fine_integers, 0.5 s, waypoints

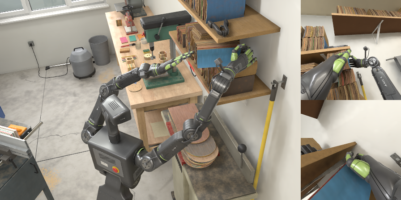R 427 -508 769, 86 51 5, 48 -83 31, 0, tips 57 87 74, 23 80 105, 5 84 111, -13 78 106, -40 123 85. L 265 -326 687, 4 -93 -37, -35 33 -88, 28, tips 55 -104 75, 27 -141 100, 4 -154 102, -18 -145 97, -39 -121 87. Camera -820 -898 1467, 64 47 -60, 54 -84 -9
42705,-50802,76903,-18795,-8490,-21480,0,5665,8714,7373,2304,8027,10478,507,8425,11102,-1345,7823,10560,-3982,12267,8513,26475,-32554,68671,4630,-24225,16619,2844,5544,-10383,7476,2666,-14093,10025,401,-15360,10211,-1773,-14485,9689,-3925,-12136,8739

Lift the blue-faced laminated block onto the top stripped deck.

43450,-50113,77375,-19711,-7318,-21560,0,5669,8727,7413,2307,8012,10474,529,8508,11182,-1351,7888,10591,-3997,12338,8460,29191,-31425,67417,5050,-24295,16712,2745,5566,-10355,7438,2676,-14237,9772,370,-15322,10231,-1761,-14482,9701,-3974,-12307,8498
